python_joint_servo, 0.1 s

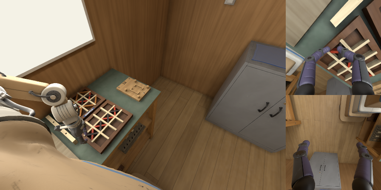R joints -15 133 18 136 -56 26 67, 264 -375 343, 0 0 -100, 0 100 0, 126, tips 0 -74 146, 0 74 147. L joints 11 81 -57 121 -52 -30 -17, 157 433 57, 0 1 -100, 69 72 0, 18, tips 0 18 146, 0 -17 147. Torso joints 624. Base. Head 31 49. Camera 81 41 691, 56 34 -75, 52 -85 0
right.servo_j([-0.262, 2.323, 0.317, 2.376, -0.986, 0.450, 1.169])
right.gripper.move(0.126)
right.move_thumb(0.000, -0.074, 0.146)
right.move_index(0.000, 0.074, 0.147)
left.servo_j([0.186, 1.418, -0.995, 2.119, -0.912, -0.530, -0.305])
left.gripper.move(0.018)
left.move_thumb(0.000, 0.018, 0.146)
left.move_index(0.000, -0.017, 0.147)
torso.move(0.624)
base.move(0.000, 0.000, 0.000)
head.move(0.549, 0.851)

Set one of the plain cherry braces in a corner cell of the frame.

left.servo_j([0.056, 1.569, -1.063, 2.153, -0.642, -0.484, -0.333])
left.move_thumb(0.000, 0.017, 0.146)
base.move(0.000, 0.000, -0.001)
